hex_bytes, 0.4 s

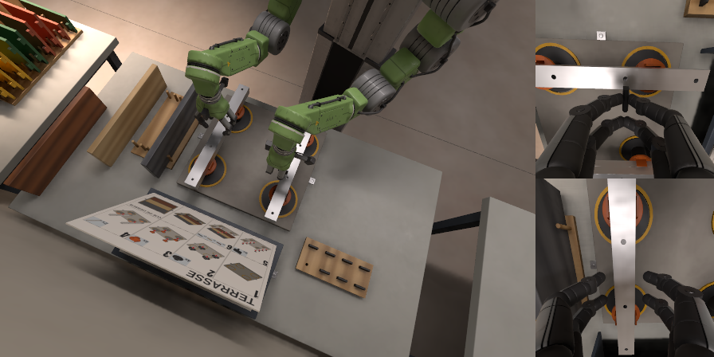R -124 740 448, 0 100 1, 93 0 -38, 52, tips 19 -34 146, 18 34 147, -18 34 146, -18 -34 146. L 76 733 296, 0 100 0, -38 0 -93, 2, tips 18 10 146, 18 -8 146, -18 -6 145, -18 4 145. Base. Camera 1691, 5 94 33, 100 -6 0

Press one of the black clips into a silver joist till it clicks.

8008008008008008009638008008008008008008008008008008008008B08018737C07DD7E5FFF800800800800800800800800800800800800800800800
